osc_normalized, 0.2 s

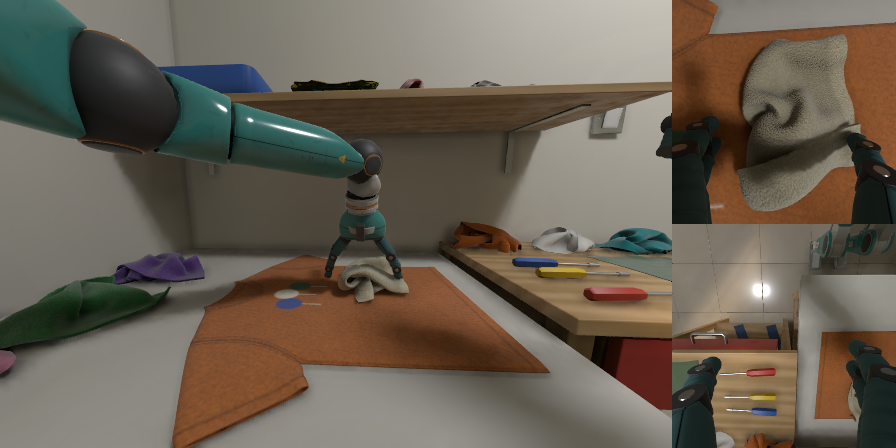R 378 -364 1017, 1 -1 -100, 1 100 -1, 126, tips 0 -75 146, 12 74 147, -12 74 147. L 656 -57 801, 33 -6 -94, -18 -98 0, 126, tips 0 75 145, 12 -74 147, -12 -74 147. Base. Head 0 9. Camera 189 0 974, 99 0 -15, 0 -100 0

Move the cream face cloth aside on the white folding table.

[0.000, 0.000, 0.000, 0.000, 0.000, 0.000, -1.00, 0.000, 0.000, 0.000, 0.000, 0.000, 0.000, 0.000, 0.000, 0.000, 0.008, -0.003, -0.021, 0.001, -0.004, 0.010, -1.00, 0.000, 0.000, 0.000, 0.000, 0.000, 0.000, 0.000, 0.000, 0.000, 0.000, 0.000, 0.000, 0.000, 0.000]
